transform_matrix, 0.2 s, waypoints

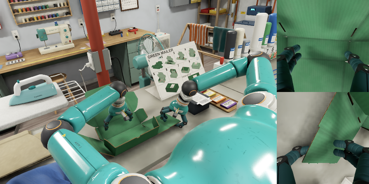R 468 -234 21, 33 20 -92, 79 47 38, 46, tips 0 -32 129, 12 31 131, -12 31 130. L 593 -1 76, 32 -4 -95, 7 100 -2, 110, tips 0 64 146, 12 -63 147, -12 -63 147. Base. Camera -115 323 674, 73 -47 -49, -59 -80 -9
right matrix: -0.514 0.793 0.328 0.468 0.858 0.474 0.198 -0.234 0.002 0.383 -0.924 0.021; gripper: 0.046; thumb: 0.000 -0.032 0.129; index: 0.012 0.031 0.131; middle: -0.012 0.031 0.130
left matrix: -0.944 0.068 0.322 0.593 0.058 0.997 -0.042 -0.001 -0.324 -0.021 -0.946 0.076; gripper: 0.110; thumb: 0.000 0.064 0.146; index: 0.012 -0.063 0.147; middle: -0.012 -0.063 0.147
base: 0.000 0.000 0.000

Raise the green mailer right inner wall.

right matrix: -0.514 0.793 0.328 0.468 0.858 0.474 0.198 -0.234 0.002 0.383 -0.924 0.020; middle: -0.012 0.031 0.131
left matrix: -0.979 0.065 0.195 0.549 0.058 0.998 -0.039 0.012 -0.197 -0.027 -0.980 0.060; index: 0.012 -0.064 0.147
